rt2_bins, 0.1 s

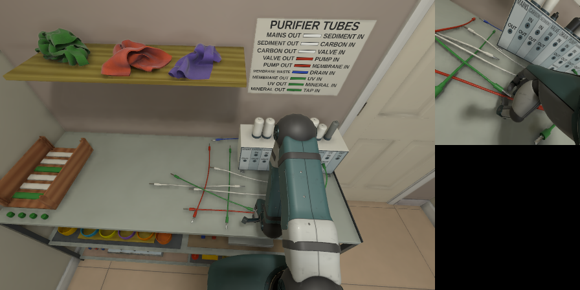R 395 19 825, 7 20 -98, 96 -28 2, 10, tips 18 29 107, 17 65 108, 7 43 74. Base. Head 2 48. Camera 19 176 1709, 67 2 -74, 4 -100 0

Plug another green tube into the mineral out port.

0 135 131 125 133 137 122 227 128 128 128 128 128 128 128 128 128 128 128 128 128 128
